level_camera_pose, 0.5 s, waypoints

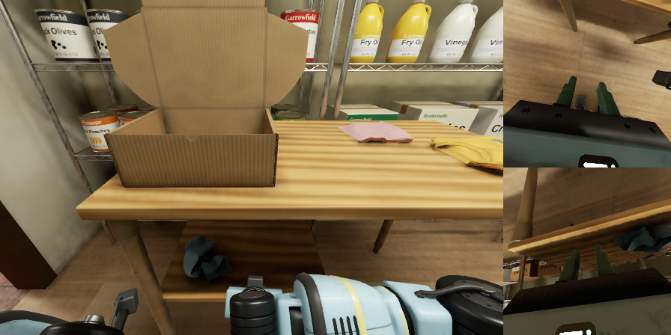R 10 497 278, 4 77 64, -100 0 6, 29. L -154 435 92, 0 98 18, 100 0 -1, 40. Base. Head 0 28. Camera 1016, 0 47 88, 100 0 0
R502624319504577564400500506029 L461609273500598518600500499040 B500500500 E500500

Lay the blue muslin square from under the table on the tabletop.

R481631340504580560400499507029
